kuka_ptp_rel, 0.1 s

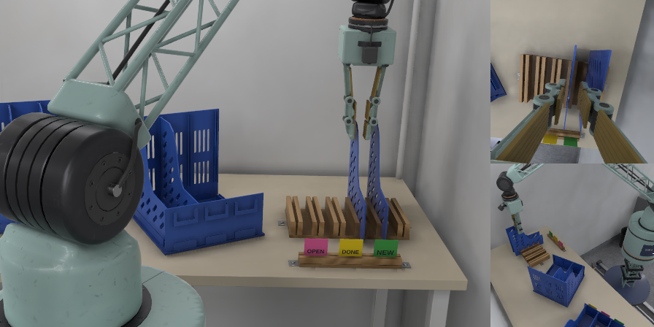R joints 87 50 71 0 59 -32, 76 -950 233, 0 0 -100, -82 -57 0, 24. Torso joints 219. Base. Camera -585 537 693, 52 -79 -33, -83 -56 3

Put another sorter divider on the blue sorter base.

PTP_REL {A1 -0.02, A2 0.10, A3 -0.20, A4 -0.04, A5 0.26, A6 0.03}
GRIP(0.0)
